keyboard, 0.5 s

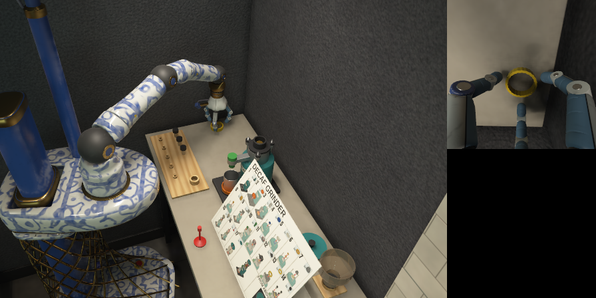R -6 1126 1424, 1 100 -1, 16 1 99, 73, tips 0 -45 147, 39 22 146, -38 22 147. Base. Camera 1957, 1 67 74, 100 -2 0

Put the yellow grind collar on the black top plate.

> d1 f11 x1 thumb 0 2 0 index -2 -1 0 middle 2 -1 0
